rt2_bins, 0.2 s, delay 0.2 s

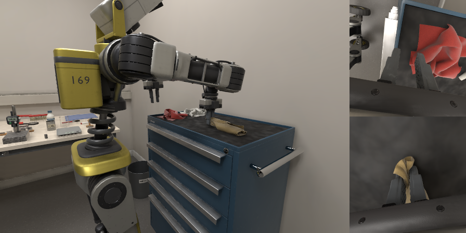R 510 -31 413, 0 0 -100, 99 -12 0, 8. L 352 283 506, 9 1 -100, 100 0 9, 25. Base. Camera -117 -626 614, 55 81 -20, 83 -56 0

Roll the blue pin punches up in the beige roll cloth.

0 120 139 128 129 129 138 241 128 128 128 128 128 128 196 128 128 128
